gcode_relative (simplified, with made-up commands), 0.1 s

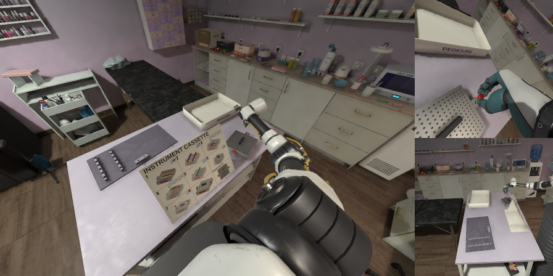R 429 -703 135, 0 0 -100, 67 -75 0, 7, tips 16 35 124, 24 56 126, 7 59 125, -10 43 56, -22 42 51. Base. Head -40 45. Camera 53 -59 713, 54 -45 -71, -64 -77 0

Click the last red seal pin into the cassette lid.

G91 G1 X-3.4 Y-6.5 Z-13.1 A0.0 B-0.1 C0.5 S0.0
